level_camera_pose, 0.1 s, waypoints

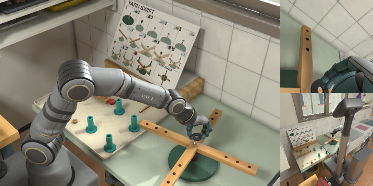R 196 851 867, 1 100 0, 94 -1 33, 27, tips 14 19 104, 17 59 105, 3 58 105. Base. Camera 991, 0 61 79, 100 0 0
R549713467501600500594499533027t500500500i500500500m500500500 B500500500

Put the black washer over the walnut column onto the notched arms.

R549713467500600500595500532013t502514496i500491498m500497499 B500500499
